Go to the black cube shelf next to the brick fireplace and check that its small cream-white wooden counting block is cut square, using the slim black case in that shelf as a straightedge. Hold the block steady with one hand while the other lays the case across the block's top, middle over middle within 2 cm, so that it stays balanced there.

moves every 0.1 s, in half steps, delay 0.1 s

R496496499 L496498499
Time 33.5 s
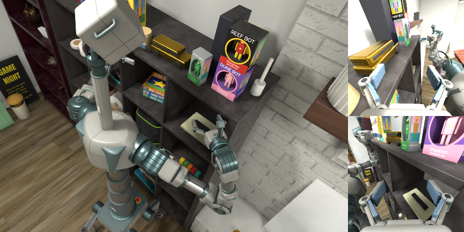C550 R554689409476510596596491525096e583761352 L484670479592511462461519410096e425735533

B499504501
B498513502
B496526504
B493538506
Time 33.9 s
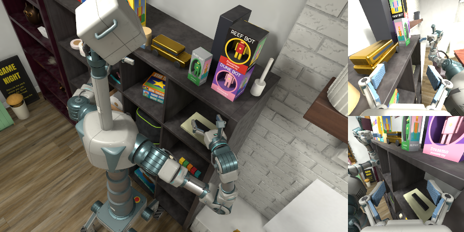C550 R553689409475510596596492526096e581761353 L483670480592511462461519410096e423735534

L474498514 B491549508
B490557509
R480492509 B489562509
B489563510
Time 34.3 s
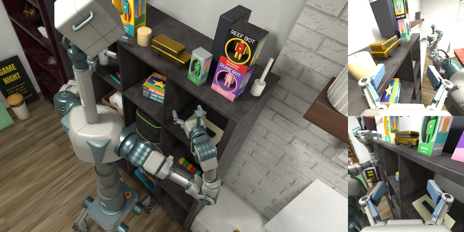C550 R531689422473510596596492528096e565759363 L459670490593511465463519409096e400736542

B489561510
B490557510
B491550508
B492542507
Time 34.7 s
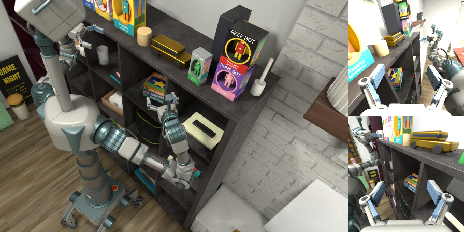C550 R505689436470511595595491531096e541761378 L430670503594510467466519408096e373735551

B494532506
B496520504
hold
hold
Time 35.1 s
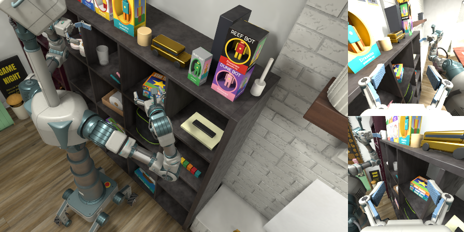C550 R493688442469511594594491532096e528762387 L417670508594510469467519407096e359734556

R515504490 L515498490 B500500500
R511506494500500500500 L504508501504496507500
R501506501497498497500 L486518517506494514500
R497510506496498496500 L476530535509492520500
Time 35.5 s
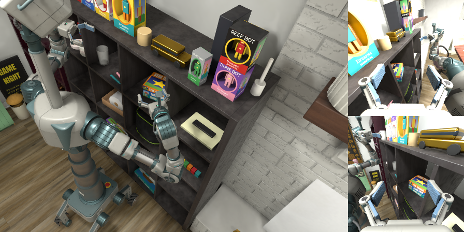C550 R498690440469510594594492532096e528763387 L421672507594515470468519407096e358734556

R504518507493496496500 L476542546511490524500
R513524507493496496500 L473552552511488527500
R520528505491496495500 L472556553510488531500
R524532501490496496500 L471558552510490534500
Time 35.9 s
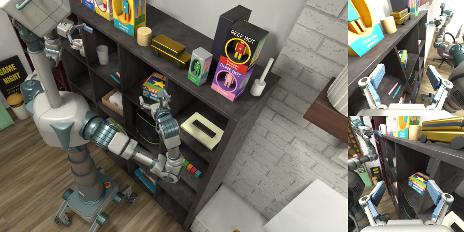C550 R500695442466516593593490535096e527765388 L416682517592533479471520406096e349734556

R528536499490494496500 L466558551511490535500
R531540499489494495500 L459560549511492535500e428496492
R533542500487494493496 L452560548508494535500e402486485
R533542500487494493500e490516493 L442562547505498535500e399488479
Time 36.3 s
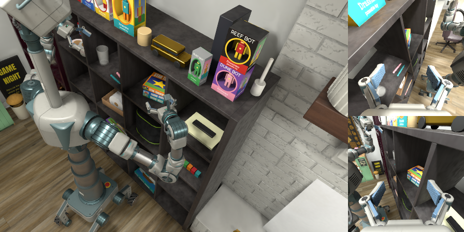C550 R507704442463524590591490540096e525770390 L409695528581557487471519406096e338735555

R534544499487494493490e484514474 L435564546503500535500e407490473
R537548499486494492500e479508455 L432566540500502535500e413490470
R541552500484494491494e480500445 L430570536497504535500e421494467
R544552500484494491500e483492445 L427570531493508534500e427496464
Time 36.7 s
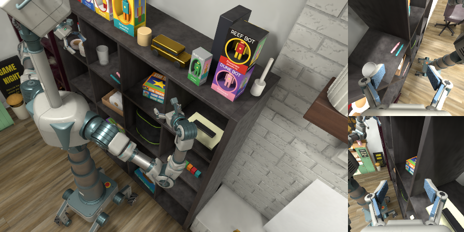C550 R516714443460534585588490546083e522773385 L395710537564576486467511406096e317733549

R547554500483494492491e486484448 L427572525488512530500e438506467
R547554503481492491500e488476451 L434576518482516525500e448520468
R545554504481492491493e494470462 L445582509477518519500
R543550507480492489500e499462466 L462584500473518508500
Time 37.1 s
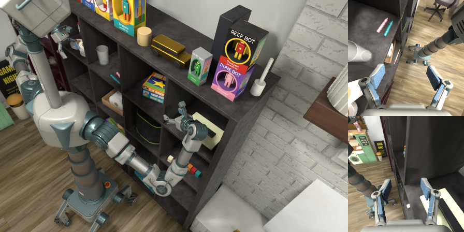C550 R526726444458547577585490552069e519770374 L381726541546584472457493410096e302734541

R538546506480492489500e505458474 L481586494472516498500
R533540506478490488500e511456485 L502586489473512488500
R529538508478488488500 L522588485474506481500
R527530509478488488500 L538586483477500475500
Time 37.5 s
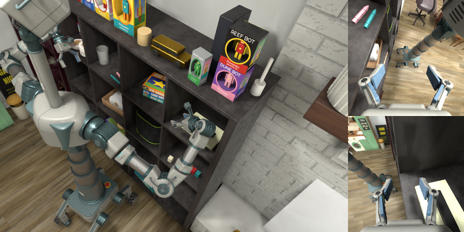C550 R535737446456561566580492560065e520762369 L379745540545574450447478418096e293740533

R527526509480490489500 L548584484481494474500
R526522508483490489500 L553580484486488471500
R526518508483490489500 L556580484489484471500
R526514508484492491500 L556576484492478471500
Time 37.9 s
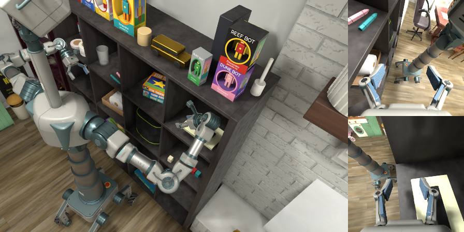C550 R541743448457573552574495567065e523752369 L390764536561556444446478419096e288743528

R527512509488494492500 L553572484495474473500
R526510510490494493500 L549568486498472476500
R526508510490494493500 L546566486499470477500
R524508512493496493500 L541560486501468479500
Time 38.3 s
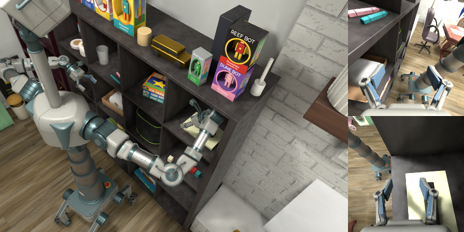C550 R548746451458580543570498572065e526740370 L401781533579541455458484411096e286747525

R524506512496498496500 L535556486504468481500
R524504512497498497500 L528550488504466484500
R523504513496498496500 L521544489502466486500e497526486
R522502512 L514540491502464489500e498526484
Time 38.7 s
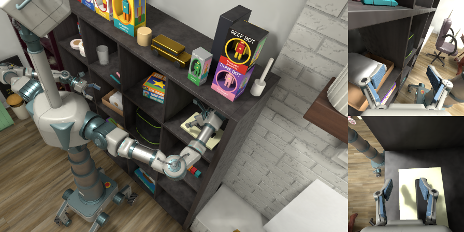C550 R554748453459583538568500574065e528729373 L409793530592531476478490403096e285753522

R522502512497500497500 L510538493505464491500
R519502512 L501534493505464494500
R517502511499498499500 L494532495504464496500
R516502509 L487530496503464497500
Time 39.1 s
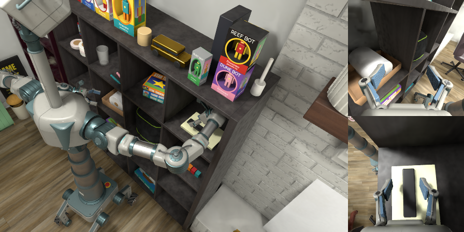C550 R559750456460584536567500574065e529720377 L410802529596527502504494400096e284760517

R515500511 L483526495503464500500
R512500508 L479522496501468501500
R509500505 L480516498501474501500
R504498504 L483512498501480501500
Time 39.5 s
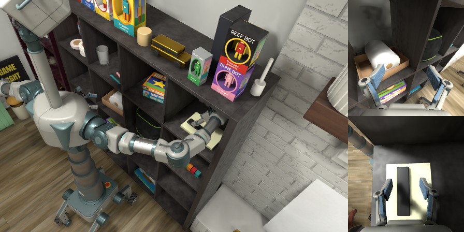C550 R563751459460584536567500575065e530715381 L407807528593527526528496404096e281768507

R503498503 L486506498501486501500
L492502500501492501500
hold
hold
